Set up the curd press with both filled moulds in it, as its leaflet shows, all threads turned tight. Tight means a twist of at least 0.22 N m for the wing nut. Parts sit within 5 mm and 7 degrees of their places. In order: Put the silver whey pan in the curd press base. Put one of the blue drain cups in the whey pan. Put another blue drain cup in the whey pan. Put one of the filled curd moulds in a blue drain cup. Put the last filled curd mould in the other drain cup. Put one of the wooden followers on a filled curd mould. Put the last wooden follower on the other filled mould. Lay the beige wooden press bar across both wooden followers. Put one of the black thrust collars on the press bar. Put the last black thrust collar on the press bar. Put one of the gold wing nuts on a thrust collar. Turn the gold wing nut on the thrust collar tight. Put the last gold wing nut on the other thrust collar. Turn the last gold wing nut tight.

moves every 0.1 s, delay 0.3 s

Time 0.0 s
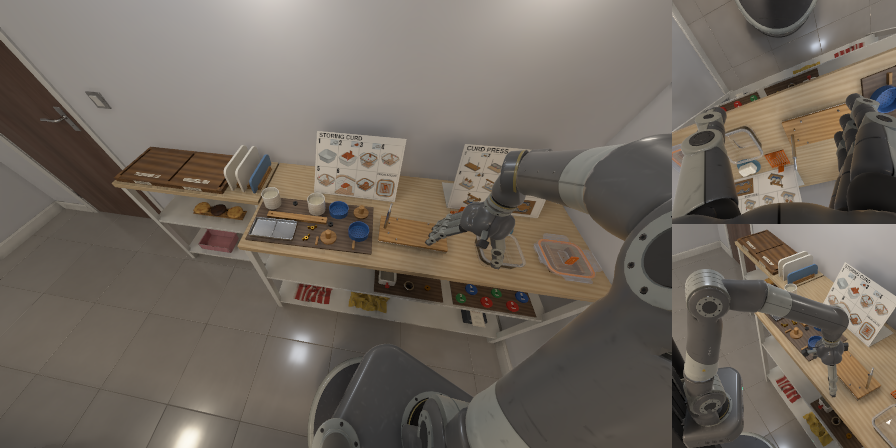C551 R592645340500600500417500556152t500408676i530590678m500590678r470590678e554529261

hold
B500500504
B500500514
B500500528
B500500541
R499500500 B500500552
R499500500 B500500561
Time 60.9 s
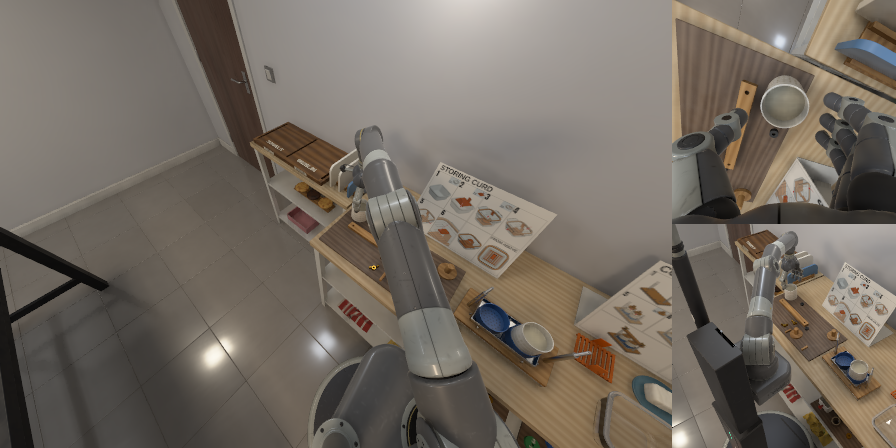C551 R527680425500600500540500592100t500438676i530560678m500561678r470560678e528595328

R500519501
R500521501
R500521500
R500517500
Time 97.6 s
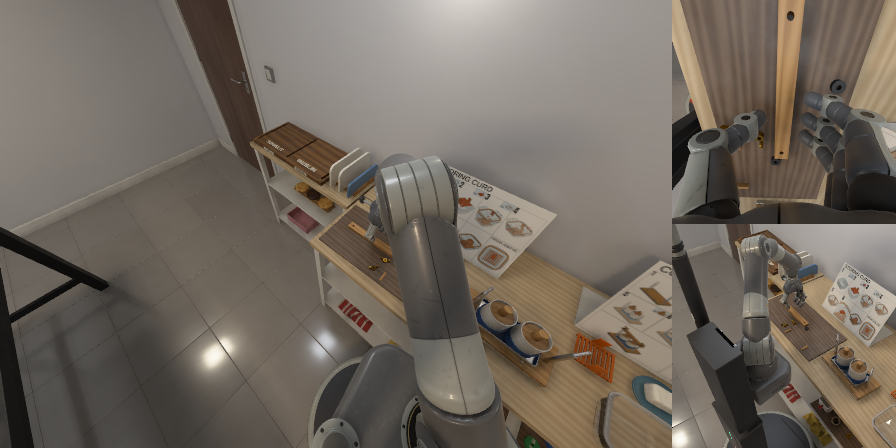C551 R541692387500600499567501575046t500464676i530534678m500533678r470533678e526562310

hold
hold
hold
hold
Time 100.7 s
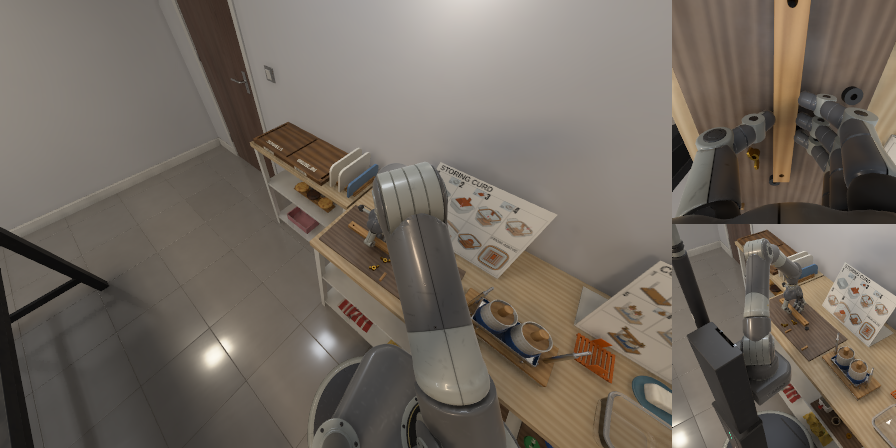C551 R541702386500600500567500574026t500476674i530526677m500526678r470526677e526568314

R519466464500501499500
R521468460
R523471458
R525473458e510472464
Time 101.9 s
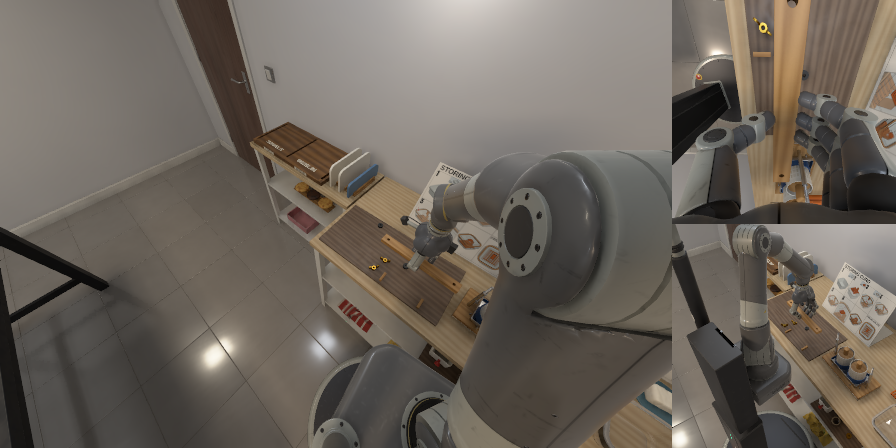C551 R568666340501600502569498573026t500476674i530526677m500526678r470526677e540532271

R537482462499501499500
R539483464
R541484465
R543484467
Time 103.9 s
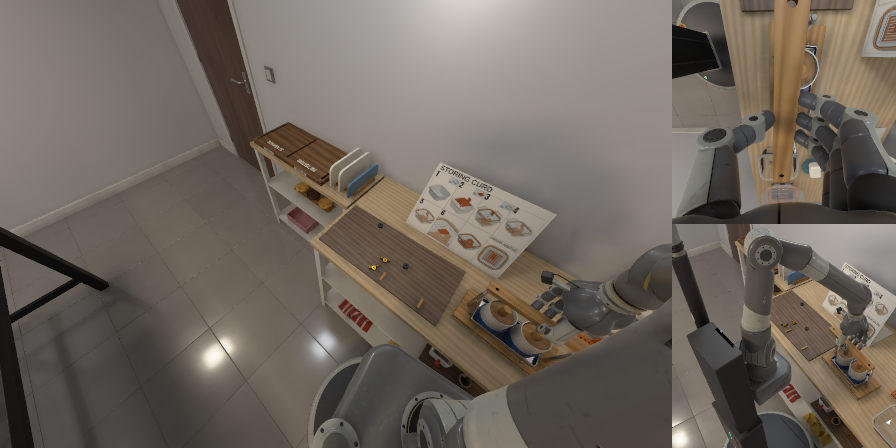C551 R631653290503600502571497570026t500476674i530526677m500526678r470526677e556528255

hold
R504502506
R509504511499499500500
R512508514
R513511513
R508511508
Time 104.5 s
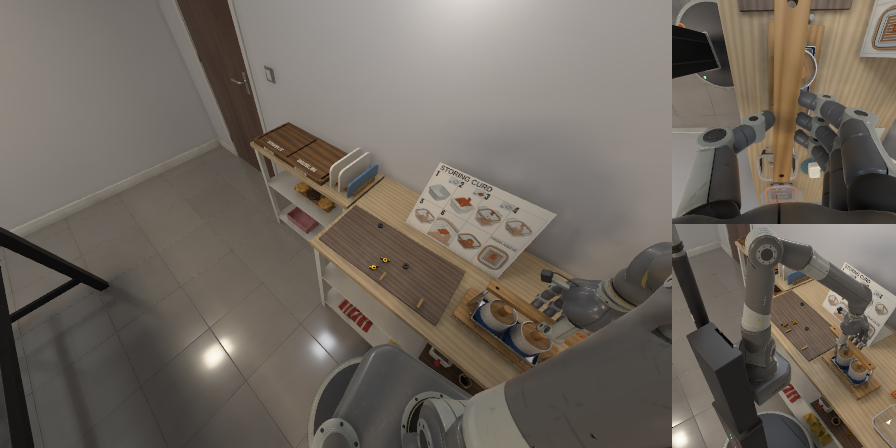C551 R633654292503600502571497570026t500476674i530526677m500526677r470526677e556528257

R503509503
R501507501
R500507499
R500508500
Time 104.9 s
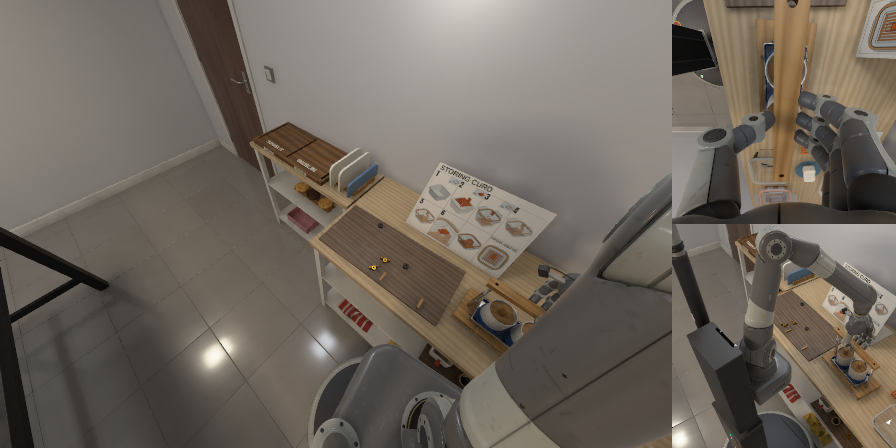C551 R637658296502600501571498571026t500476674i530526677m500526678r470526677e559532268

R500509500
R500512500
R500514500
R500514500
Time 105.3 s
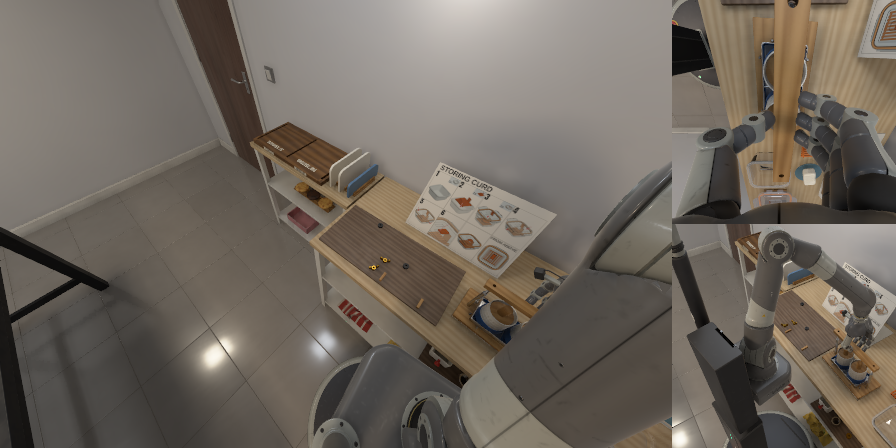C551 R637662296502600501571497571026t500476674i530526677m500526678r470526677e560533271

R500513500
R500512500
R500510500
hold
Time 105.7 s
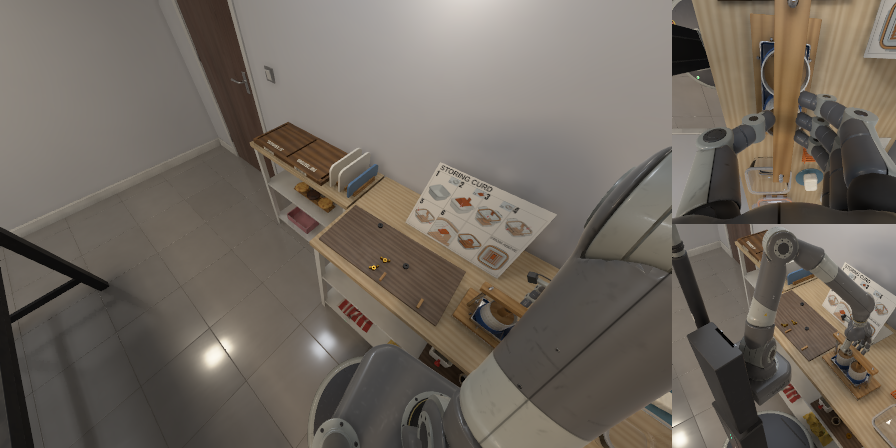C551 R637668296502600501571497571026t500476674i530526678m500526678r470526677e562535275

R499501499
hold
R500500500
Rt500515495i500491498m500490497r500491498
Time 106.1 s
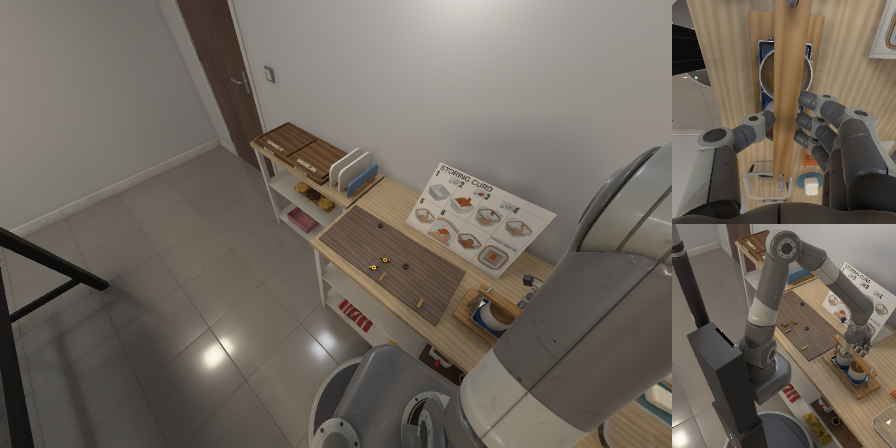C551 R637672296502600501571497571026t500476674i530526678m500526678r470526677e564536277

Rt500505498i500497499m500496499r500497499
Rt500499500i500501500m500501500r500501500
Rt500498500i500502500m500502500r500502500
Rt500497500i500503500m500503500r500503500
Rt500496500i500504500m500504500r500504500
Rr500503500
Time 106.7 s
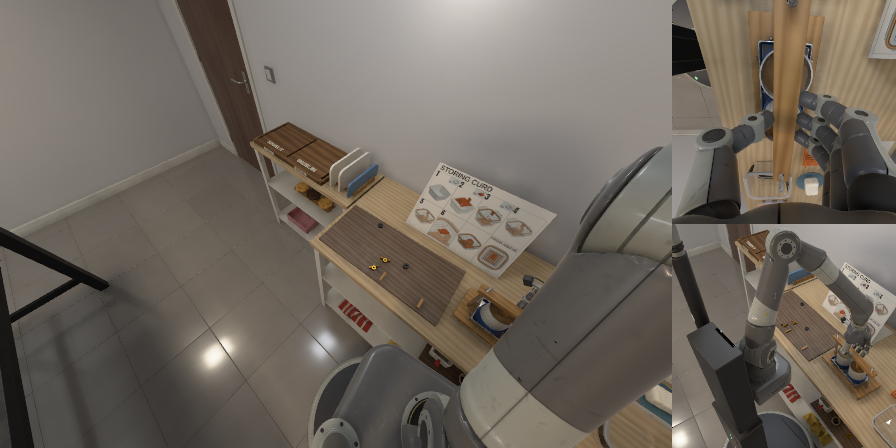C551 R637672296502600502571497571029t500474674i530527678m500527678r470527678e564536277

Rt500496501i500503500m500503500
Rt500496501r500501500
Rt500496501r500501500
Rt500497501r500501500
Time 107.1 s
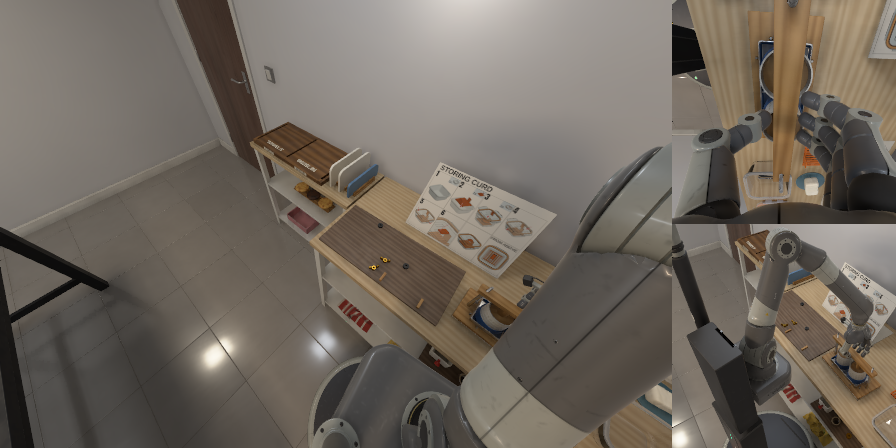C551 R637672296503600502571497571037t500470674i530531678m500531678r470531678e564536277

Rt500497501
Rr500501500
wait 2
R500495500
R499490501
R497487502
R496487503
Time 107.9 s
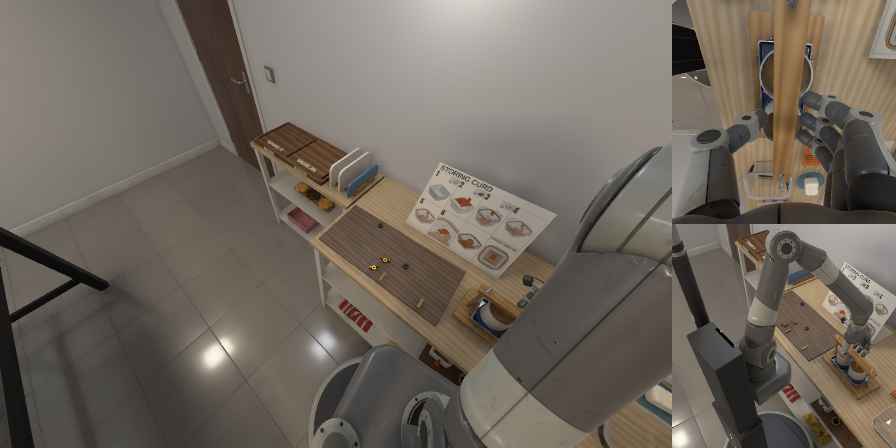C551 R637672296503600502571497571043t500466676i530532678m500532678r470532678e564536277

R497490504
R497494503
R498497502
hold
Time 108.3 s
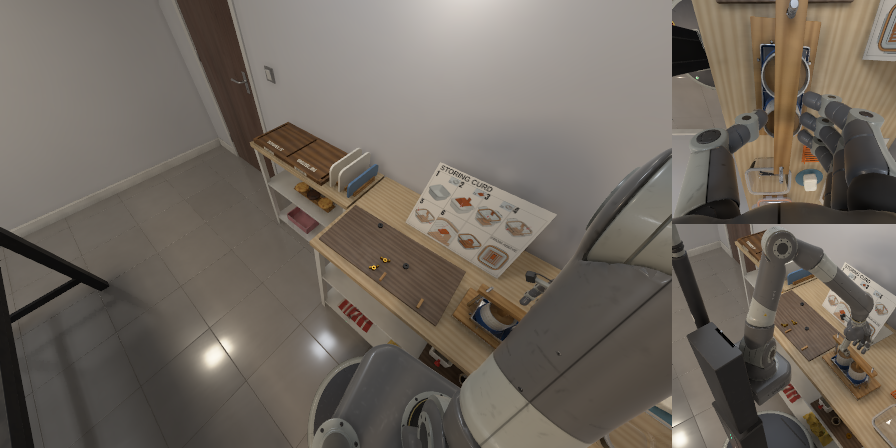C551 R636667297503600502571497571043t500466676i530532678m500532678r470532678e561534274

hold
Ri500501500m500501500r500501501
Rt500491503i500515503m500509503r500514503
Rt500472506i500543503m500527505r500543503
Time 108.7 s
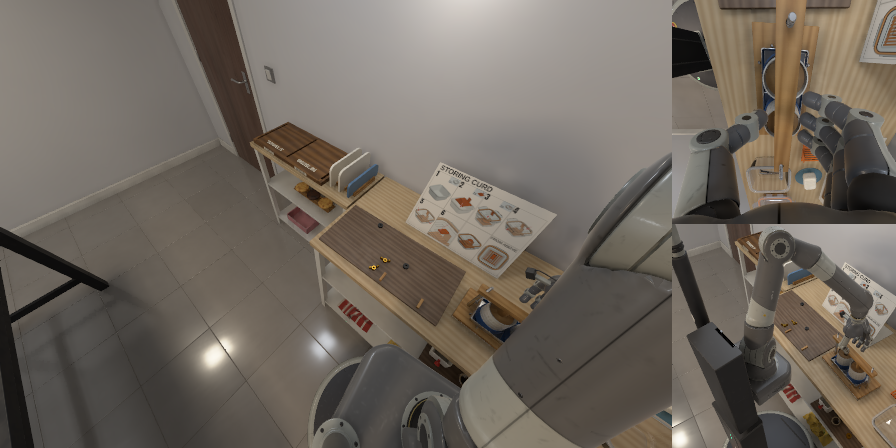C551 R635665298503600502571497571043t500466676i530532678m500532678r470532678e560533273

Rt500454503i500564494m500545502r500564494
Rt500452497i500571479m500545497r500571479
Rt500468495i500543483m500532495r500550476
Ri500521487r500525484
Rt500490497i500512490r500511491
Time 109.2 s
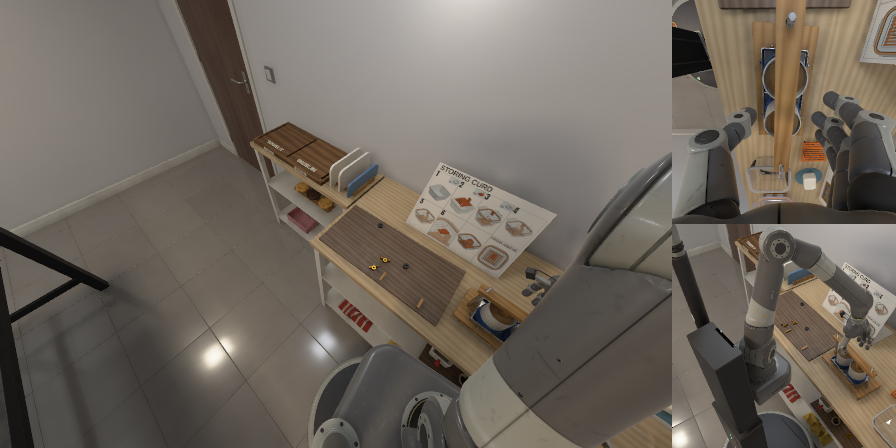C551 R635665298503600502571497571093t500442682i530573681m500559683r470573682e560534273

Rt500495498r500505496
R500498500t500502499m500496500
R498492501t500511500m500488500
R494487505t500511500
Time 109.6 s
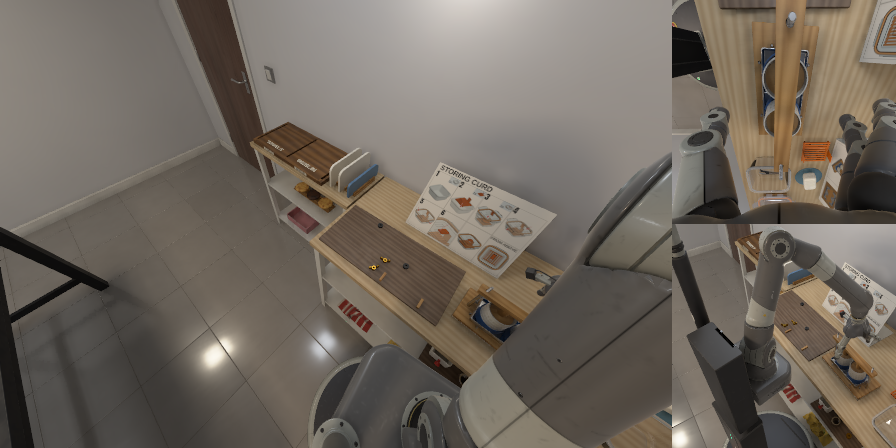C551 R635665298503600502571497571152t500410677i530618662m500590678r470622659e560534273

R484488514t500510499m500490499
R475493523t500508499m500490499
R467500530t500507499m500489499
R462506535t500506500m500488500e484501505
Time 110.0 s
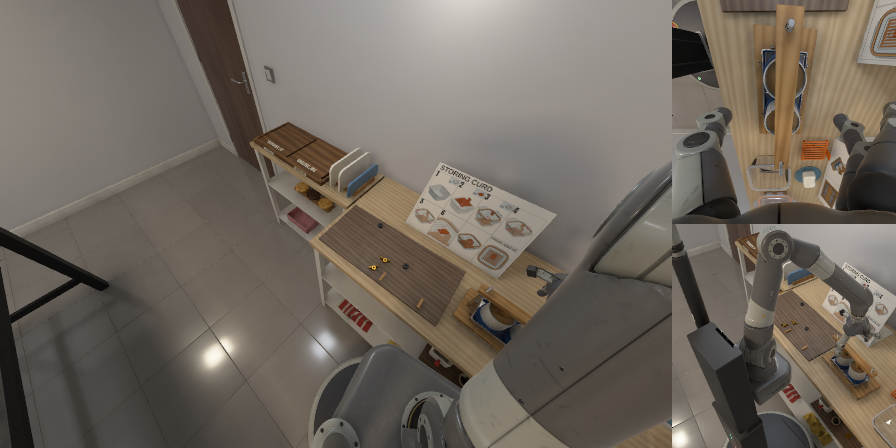C551 R634662299503600502571497571139t500417677i530624657m500579679r470625657e559532270

R460511536t500507500m500487501e483503511
R460513536t500507500m500487501e485504513
R461515535t500508500m500488500e486505515
R462517534t500509500m500489500e485508518
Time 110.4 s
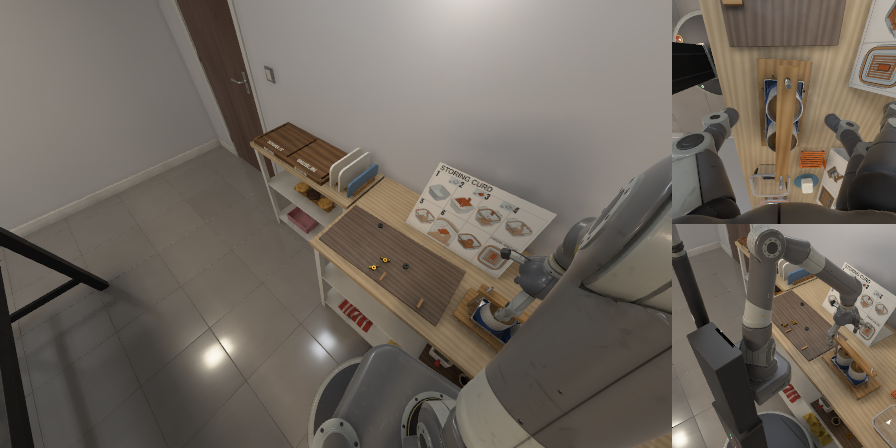C551 R620661311503600501571497571117t500426676i530624657m500566678r470625657e552531269

R462518534t500509500m500489494e484509520
R463520534501501500500t500510500m500488489e484511521
R463522533t500510500m500487483e484513523
R464523532t500510500m500489488e484515524
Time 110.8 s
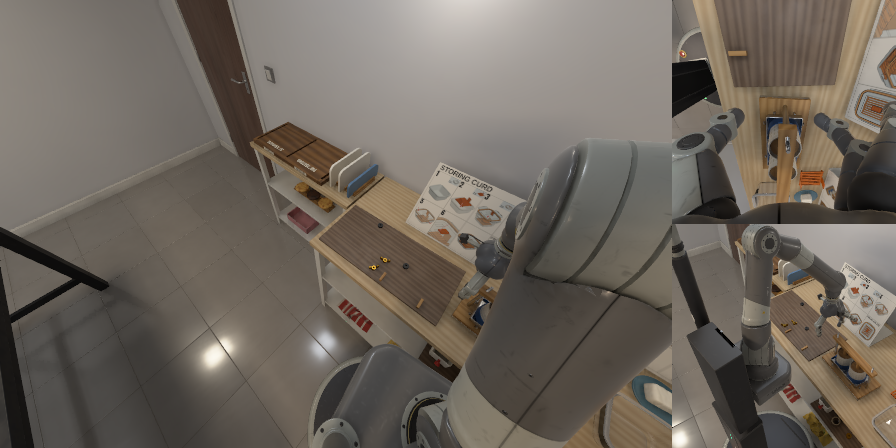C551 R603668327503600501571497571093t500434676i530624657m500551678r470625657e545534277

R465526532t500509499m500490493e484517525
R466528531t500511492m500497498e485519525
R469530528t500512487m500496499e486521525
R473531524t500512484e488521524
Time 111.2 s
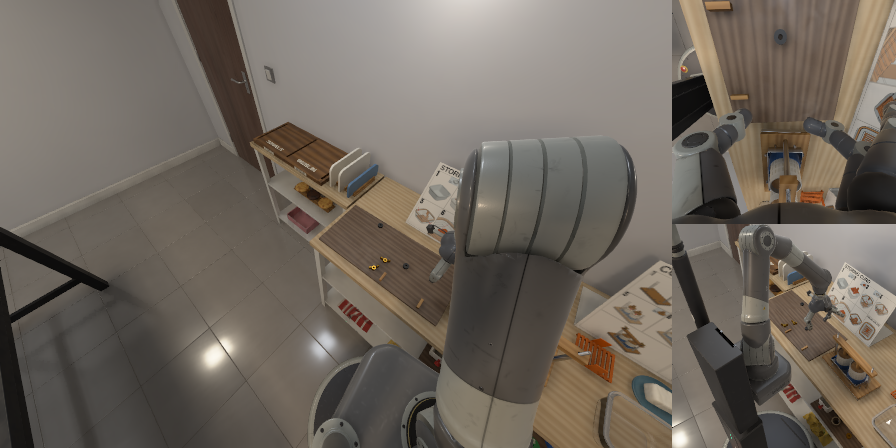C551 R587678342503600501572497570065t500445676i530624657m500534662r470625657e537540287

R480530518502500501500t500512488e492519521
R487526512t500509493e496516517
R494520506t500503501m500497499r500499501e500511511
R498513502t500500504i500496504m500489496r500495504
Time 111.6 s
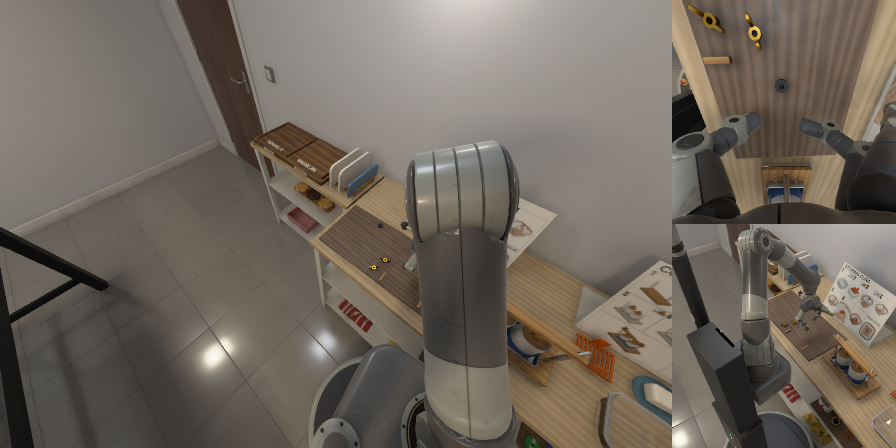C551 R573691354503600501572497570045t500461664i530624657m500529660r470625657e531550299

R500506500t500498500i500501500m500500501r500499500
Rt500504498m500501501r500501499
Rt500503498i500501499m500506502
Ri500501499
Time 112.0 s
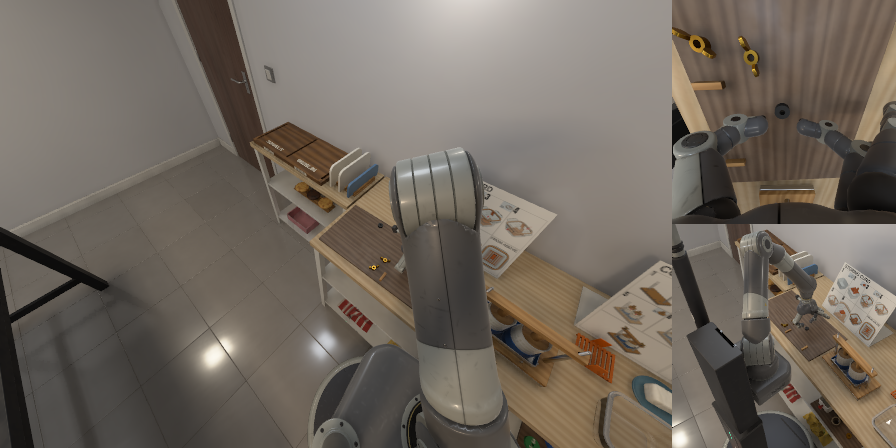C551 R569700358503600502572497570033t500468659i530624657m500524659r470623658e529556305

hold
hold
hold
hold
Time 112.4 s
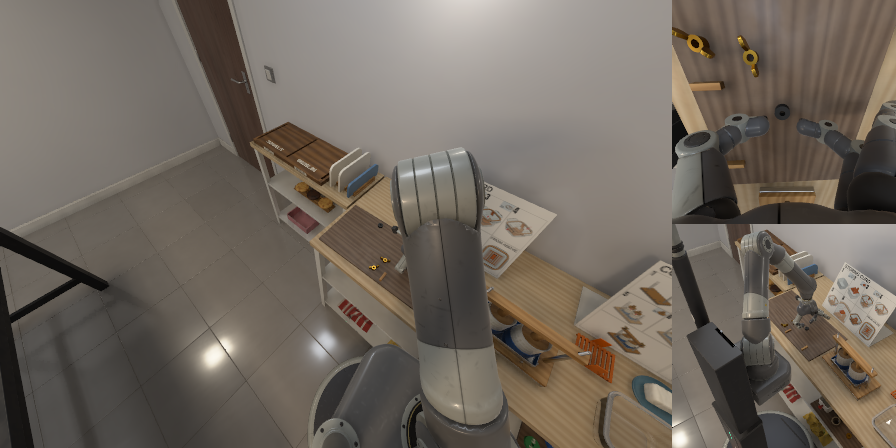C551 R569701358502600502572497570034t500470658i530623659m500527660r470625657e530556305

R501506500
R501512500
R501516500
R501516500
R500513500
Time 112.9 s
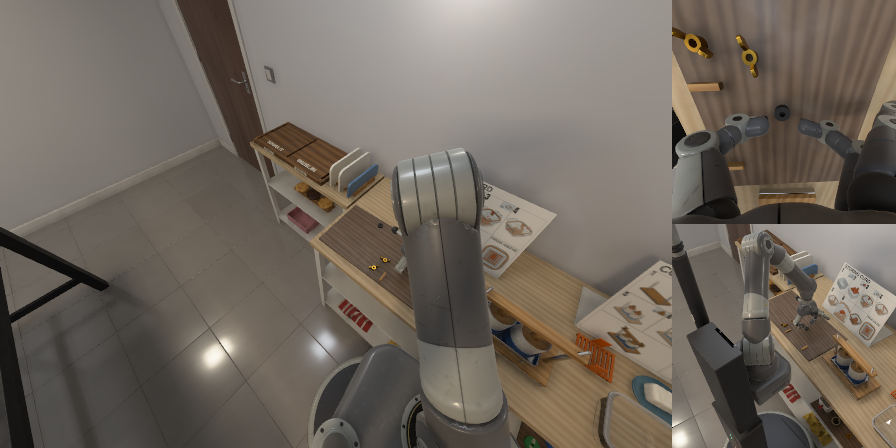C551 R569702358502600502572497570034t500470658i530623658m500528660r470625657e530556306

R500509500
R500504500500500500500
hold
hold
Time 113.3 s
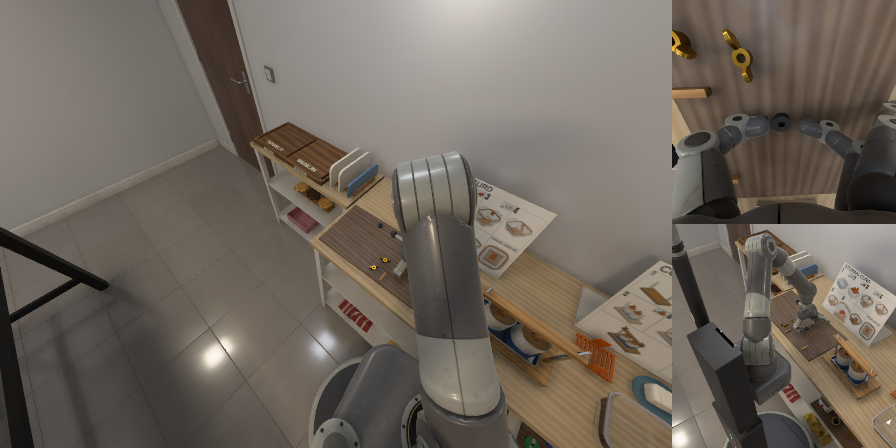C551 R569709358502600502571497570034t500470658i530623658m500528660r470625657e531560309

Rt500505500i500501499m500495500
hold
Rm500495500
Rt500503500i500502498m500495500
Rm500495500
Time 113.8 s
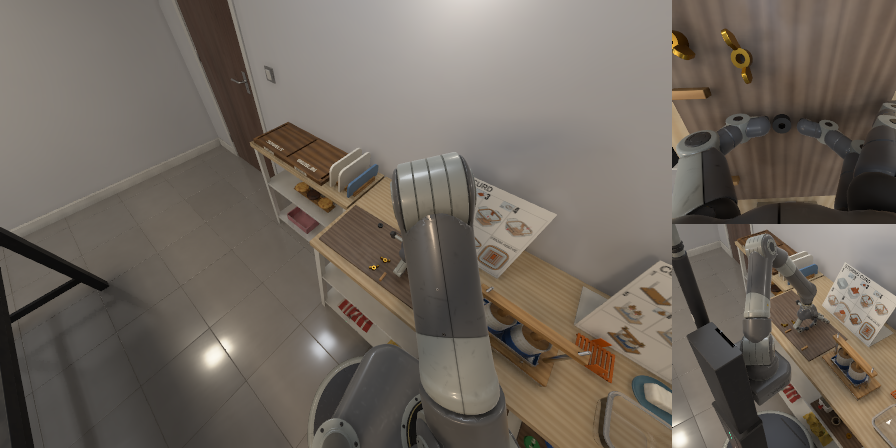C551 R569709358502600502571497570030t500472657i530623659m500525660r470625657e532561310

Rt500503500m500497500
Rt500500501m500499500
Rt500500499i500502498m500497499r500499501
Rt500501499i500498502m500495497r500493506
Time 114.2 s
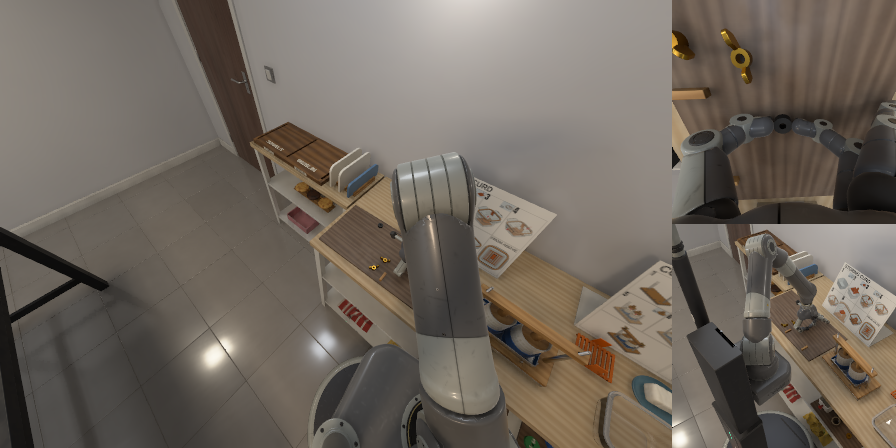C551 R569709358502600502571497570021t500475657i530622659m500520660r470625657e532561310

Ri500494505
Rt500503499i500493505m500495498r500492506
Ri500494505m500496499r500492506
Ri500496503r500492506
